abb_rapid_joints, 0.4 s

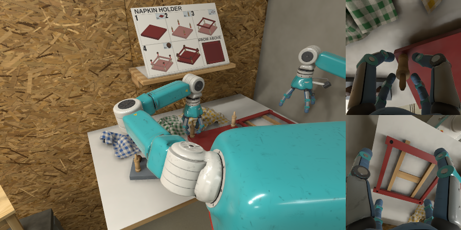R joints 85 55 -57 80 92 -105 -46, 537 -268 160, 0 1 -100, -1 100 1, 126, tips 0 -73 123, 72 0 123, 0 72 123, -72 0 123. L joints 79 51 -60 95 -91 98 13, 491 207 83, -1 1 -100, 69 -72 -1, 46, tips 0 29 123, 30 0 123, 0 -30 123, -29 0 123. Torso joints 375. Base. Camera -308 307 603, 87 -2 -49, -4 -100 -4
T_ROB_R: MoveAbsJ [85.2,54.7,-57.3,80.4,92.3,-104.7,-46.2], vmax, fine, tool0;
T_ROB_R: g_MoveTo 126.1;
T_ROB_R: Set_thumb [0.0,-72.6,123.2];
T_ROB_R: Set_index [72.4,0.0,123.3];
T_ROB_R: Set_middle [0.0,72.4,123.3];
T_ROB_R: Set_ring [-72.4,0.0,123.3];
T_ROB_L: MoveAbsJ [78.6,51.1,-60.4,95.3,-91.1,98.2,13.5], vmax, fine, tool0;
T_ROB_L: g_MoveTo 45.8;
T_ROB_L: Set_thumb [0.0,29.2,123.2];
T_ROB_L: Set_index [29.5,0.0,122.8];
T_ROB_L: Set_middle [0.0,-30.0,123.3];
T_ROB_L: Set_ring [-29.5,0.0,123.0];
Set_torso [375.2];
Set_base [0.0,0.0,0.0];

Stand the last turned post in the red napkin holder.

T_ROB_R: MoveAbsJ [85.1,54.7,-57.3,80.5,92.3,-104.7,-46.2], vmax, fine, tool0;
T_ROB_R: Set_thumb [0.0,-72.5,123.2];
T_ROB_L: MoveAbsJ [84.8,53.0,-60.6,94.1,-85.7,101.0,13.3], vmax, fine, tool0;
T_ROB_L: g_MoveTo 45.4;
T_ROB_L: Set_thumb [0.0,29.4,122.5];
T_ROB_L: Set_index [29.8,0.0,122.8];
T_ROB_L: Set_middle [0.0,-29.7,122.6];
T_ROB_L: Set_ring [-30.4,0.0,122.8];
Set_base [-0.1,0.0,0.0];
